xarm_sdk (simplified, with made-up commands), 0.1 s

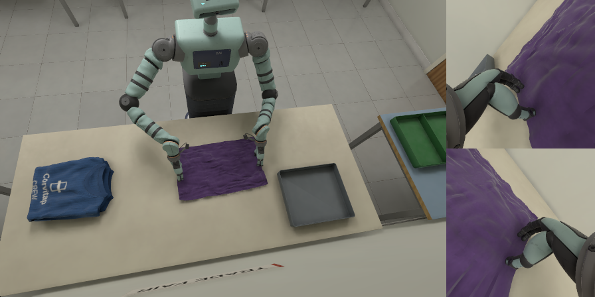R 574 -232 13, 3 1 -100, 100 6 3, 48, tips 12 9 104, 18 69 105, 3 70 105. L 550 207 13, 3 0 -100, -100 -6 -3, 47, tips 12 -10 104, 18 -69 106, 3 -69 106. Base. Camera 955 -130 1202, -39 12 -92, 15 99 6
right.set_servo_cartesian([573.5, -232.0, 13.2, 178.2, -0.2, 93.4])
right.set_gripper_position(503)
right.move_thumb(12.1, 9.2, 104.3)
right.move_index(17.8, 69.3, 104.9)
right.move_middle(3.2, 69.7, 105.1)
left.set_servo_cartesian([549.7, 207.0, 13.3, -178.3, 0.0, -86.8])
left.set_gripper_position(495)
left.move_thumb(12.4, -9.5, 104.3)
left.move_index(18.0, -69.2, 105.6)
left.move_middle(3.2, -69.0, 105.5)
base.move(0.0, 0.0, 0.0)

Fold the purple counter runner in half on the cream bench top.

right.set_servo_cartesian([573.3, -232.2, 10.4, 178.3, -0.2, 93.4])
right.set_gripper_position(504)
right.move_thumb(12.3, 9.5, 104.4)
right.move_index(17.8, 69.2, 104.9)
right.move_middle(3.2, 69.6, 105.2)
left.set_servo_cartesian([549.4, 207.0, 10.9, -178.4, 0.0, -86.9])
left.set_gripper_position(498)
left.move_thumb(12.4, -8.9, 104.3)
left.move_index(17.9, -69.0, 105.6)
left.move_middle(3.2, -68.3, 105.5)
base.move(-0.1, 0.1, 0.0)
